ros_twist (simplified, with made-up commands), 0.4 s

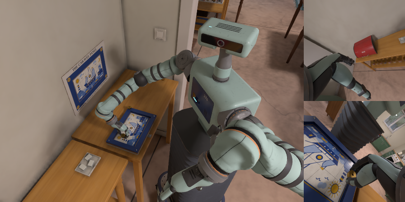R 425 -183 70, 1 0 -100, -73 68 -1, 18, tips 13 23 104, 18 53 106, 3 54 106. L 378 415 575, 0 0 -100, -100 0 0, 81, tips 13 10 103, 18 -89 104, 3 -90 105. Base. Camera 511 601 1092, -23 -68 -70, -95 31 0

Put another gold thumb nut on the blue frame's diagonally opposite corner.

right_twist: {linear: {x: -0.088, y: 0.161, z: -0.002}, angular: {x: 0.00, y: -0.01, z: 1.44}}
right_gripper: {position: 0.003}
right_thumb: {thumb_x: 0.000, thumb_y: 0.000, thumb_z: 0.000}
right_index: {index_x: 0.000, index_y: 0.000, index_z: 0.000}
right_middle: {middle_x: 0.000, middle_y: 0.000, middle_z: 0.000}
left_twist: {linear: {x: 0.000, y: 0.001, z: 0.000}, angular: {x: 0.00, y: 0.00, z: 0.00}}
left_gripper: {position: 0.081}
left_thumb: {thumb_x: 0.000, thumb_y: 0.000, thumb_z: 0.000}
left_index: {index_x: 0.000, index_y: 0.000, index_z: 0.000}
left_middle: {middle_x: 0.000, middle_y: 0.000, middle_z: 0.000}
cmd_vel: {linear: {x: 0.000, y: 0.000}, angular: {z: 0.000}}
